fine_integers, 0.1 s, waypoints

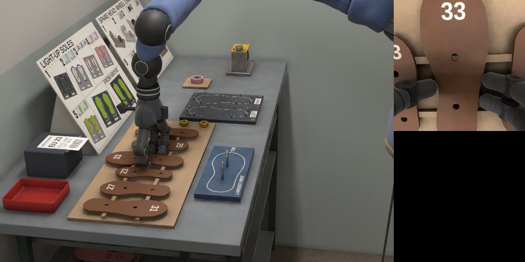R 766 -262 18, 1 2 -100, -43 -90 -2, 55, tips 0 -40 164, 15 38 165, -15 38 165. Camera 870 1295 789, -13 -90 -41, -99 16 -3
76586,-26177,1809,-30442,6794,-128,5546,0,-3968,16411,1517,3833,16483,-1517,3824,16474

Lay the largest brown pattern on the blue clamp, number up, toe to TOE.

76584,-26188,1557,-30426,6798,-122,5522,0,-3979,16411,1517,3741,16572,-1517,3853,16598
